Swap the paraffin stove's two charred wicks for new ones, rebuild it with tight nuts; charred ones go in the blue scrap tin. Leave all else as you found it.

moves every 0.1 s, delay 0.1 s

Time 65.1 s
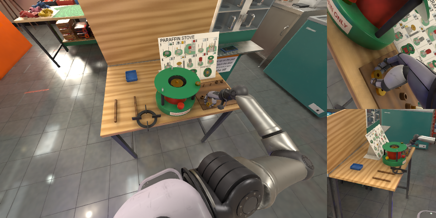C555 R570633352500600500447500585019t513519604i521550606m506551605r492536547e600594262 E478555

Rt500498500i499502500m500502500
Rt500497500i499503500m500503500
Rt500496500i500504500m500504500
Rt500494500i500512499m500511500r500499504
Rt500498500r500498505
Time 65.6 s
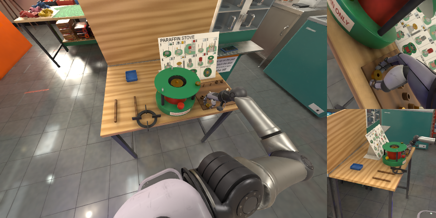C555 R570635352500600500447500585026t513515604i520553606m506554605r492536547e600594261 E478555

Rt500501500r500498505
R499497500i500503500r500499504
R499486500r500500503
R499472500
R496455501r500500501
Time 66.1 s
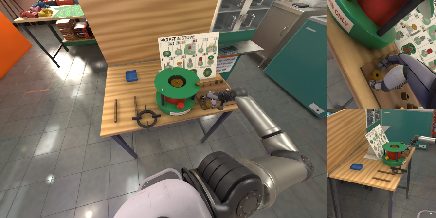C555 R570633352500600500447500585037t513514604i520564605m506564605r492534554e600594261 E478555

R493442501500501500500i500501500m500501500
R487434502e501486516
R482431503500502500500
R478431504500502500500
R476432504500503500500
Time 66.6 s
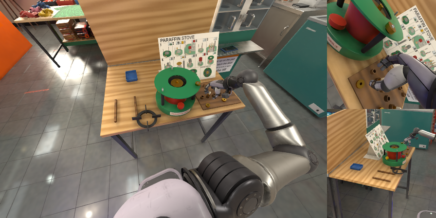C555 R566610353500600500448500586038t513514604i520565605m506565605r492533555e600589266 E478555

R471435505500503500500
R465440505500504500500
R457455507500505500500
R451472508500505500500
R455487508500505500500
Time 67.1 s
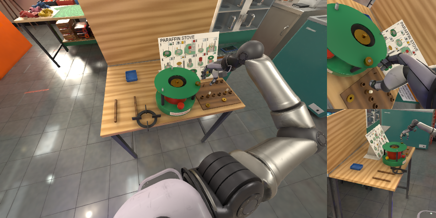C555 R553587355500600500453500588038t513514604i520565605m506565605r492533555e599576276 E478555

R465494506
R479498504
hold
hold
R498499500
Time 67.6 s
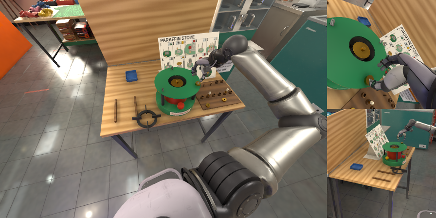C555 R543585357500600500456500590038t513514604i520565605m506565605r492533555e597567282 E478555

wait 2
R491500505
R484502510
R481513511
R485523509
R491527505
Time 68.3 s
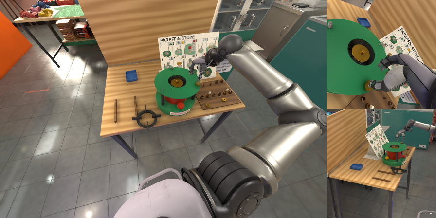C555 R539586360500600500456500590038t513514604i520565605m506565605r492533555e595564285 E478555

R497523501
R506515497
R514507494
R517502494
R518500497t498499500
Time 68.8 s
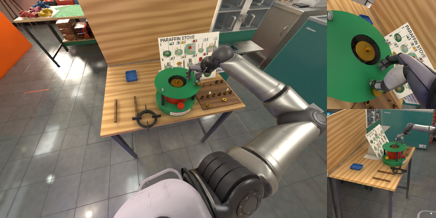C555 R538594361500600500456500590038t513514604i520565605m506565605r492533555e596567284 E478555

R517500502500500500500t495497500
R515500508t492497500
R511500513t488498500
R505500516t487503500
R497500516t490508500
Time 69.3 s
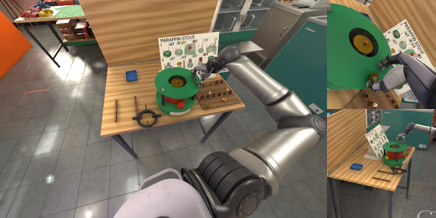C555 R545594361500600500456500590046t517506605i520565605m506565605r492533555e597569282 E478555

R490499513t495509500
R487499508t500507500
R485498502t503505500
R486499497t505503500
R486499492t506502500
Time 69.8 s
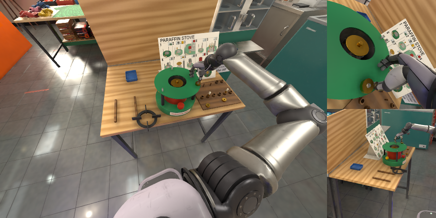C555 R542594365500600500456500590037t505516604i520565605m506565605r492533555e595565285 E478555

R490499487t508500500
R494499484t509497501
R501500484t509493501
R507500485t507490501
R512501489t503488501
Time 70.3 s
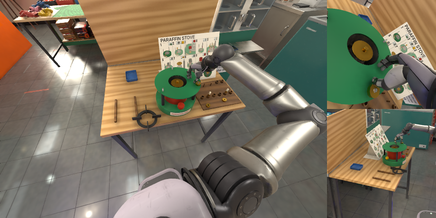C555 R539594362500600500456500590029t512523603i520565605m506565605r492533555e596566284 E478555

R515501494t499487501
R516500501t496488501
R514500507t493491501
R510499512t492496500
R504499514t491501500
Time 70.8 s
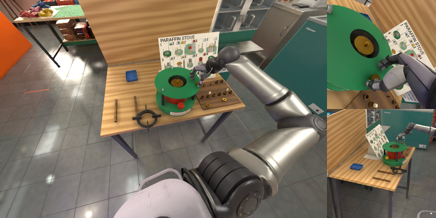C555 R544594360500600500456500590046t520507605i520565605m506565605r492533555e598569282 E478555

R497499514t492506500
R492499513t494509500
R487500509t497512500
R484499504t501513500
R484499498t505513500
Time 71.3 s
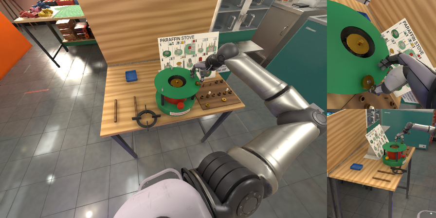C555 R543594365500600500456500590047t506505604i520565605m506565605r492533555e595566285 E478555

R485499492t509511500
R489499487t511506501
R494500484t511500501
R502500484t509495501
R507500486t506492501
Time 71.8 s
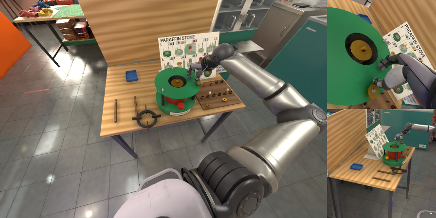C555 R539594363500600500456500590028t511524603i520565605m506565605r492533555e596565285 E478555

R512500490t503490502
R514500494t499488502
R512500497t496488501
Rt493489500
Rt492493500
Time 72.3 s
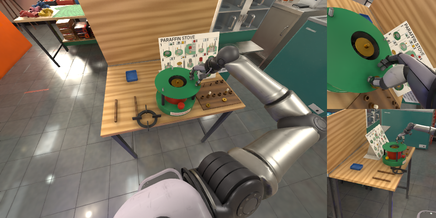C555 R543594360500600500456500590037t522515605i520565605m506565605r492533555e598569282 E478555

R502500501t490497500
Rt491500500
Rt494503500
Rt496504500
Rt498506500
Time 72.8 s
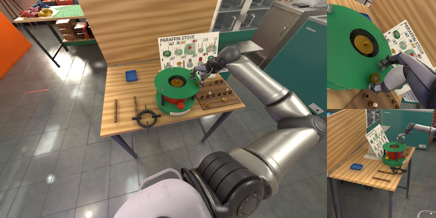C555 R543594360500600500456500590045t511507605i520565605m506565605r492533555e597570281 E478555

Rt499506499
R502499503t500507499
R504499507t500508499
R505499511t501509499
R502499514
R497499515t501510499
R491499514t502511500
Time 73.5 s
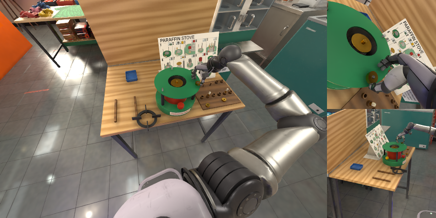C555 R545594361500600500456500590043t510509604i520565605m506565605r492533555e597569282 E478555

R487499510t504510500
R484499505t506509500
R484499498
R485499492t507502500
R489499488t506498501
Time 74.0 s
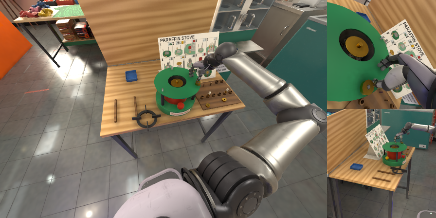C555 R542594365500600500456500590032t509521604i520565605m506565605r492533555e595564285 E478555

R495499486t504495501
R501500486t502493501
R506500486t500492501
R510500490t498491501
R514500494t496490501
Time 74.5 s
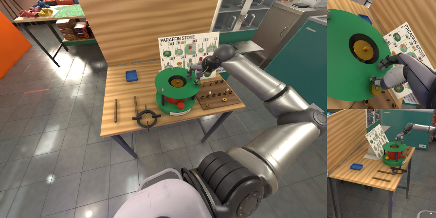C555 R540594361500600500456500590031t518521604i520565605m506565605r492533555e597567283 E478555

R515500500t494490500
R514499506t491492500
R511499512t489496499
R505499515t490501499
R498500515t492505499
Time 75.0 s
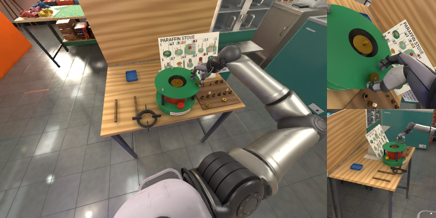C555 R544593361500600500456500590047t515506605i520565605m506565605r492533555e597569282 E478555

R492500513t497507500
R488499509t500507500
R485499504t503507500
R485499498t505506500
R485499493t508506501
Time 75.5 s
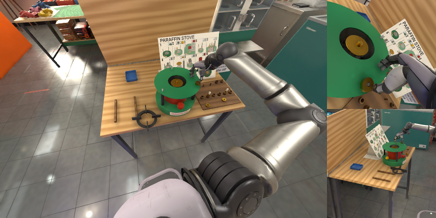C555 R543594365500600500456500590042t505510604i520565605m506565605r492533555e595565285 E478555

R488499488t510504501
R493500484t511500502
R500500483t510495502
R506501485t508492501
R511500489t504489501
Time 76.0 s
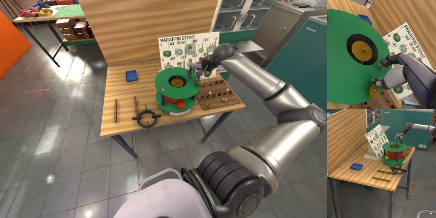C555 R539593362500600500456500590029t514523604i520565605m506565605r492533555e596565284 E478555

R514500493t500489501
R514500493t497492500
R512500491t494498500i500498500m500497500
R508500490t493501500i500495500m500495500
R504499491m500495500
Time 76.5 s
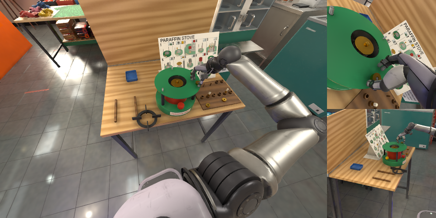C555 R543593359500600500456500590042t518510605i520565605m506565605r492533555e598571281 E478555

Ri500496500m500495500
Ri500496500m500495500
Ri500496500m500495500
Ri500496500m500495500
Ri500496500m500495500
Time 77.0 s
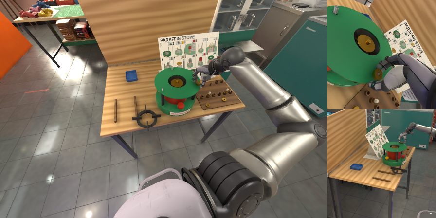C555 R545593356500600500456500590033t513512605i520558605m506557605r492533555e599573279 E478555

Ri500496501m500499500
Ri500496500
Ri500494500
Rt500506499i499497499m500496499
Rt501513498i499495498m499493497r500501499
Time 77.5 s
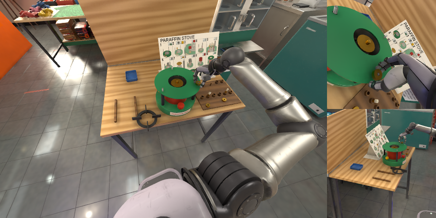C555 R545593356500600500456500590029t513512605i521553606m506555606r492533555e599573279 E478555

Rt501519496i498492496m499490496r500500497
Rt501518496i498491497m499490496
Rt501517496i498489497m500489496r500500498
R500497498r500500498
R500495499m500488495r500500498
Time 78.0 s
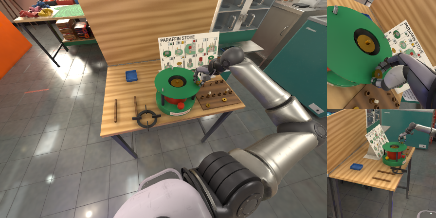C555 R545593356500600500456500590018t514521604i520551605m505552605r492534552e599573279 E478555

R500493498i498489496r500500498
R500491498r500500498
R500491498
R500490498i498490496r500501498
R500490498
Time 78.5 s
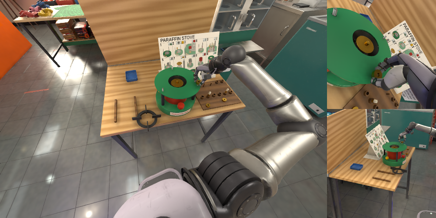C555 R545592356500600500456500590018t513520604i520551605m506552605r492534549e598572279 E478555

R500490498
R500492498
Rr499501499
hold
hold
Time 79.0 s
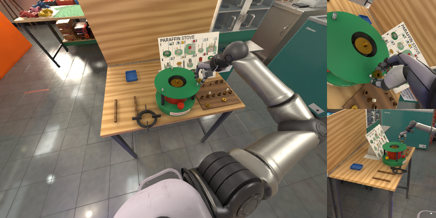C555 R545589356500600500456500590018t513520604i520550605m506551605r492535548e598571280 E478555

R504489500
R511482500
R527491500500498500500
R541510499500497500500
R551531499500496500500
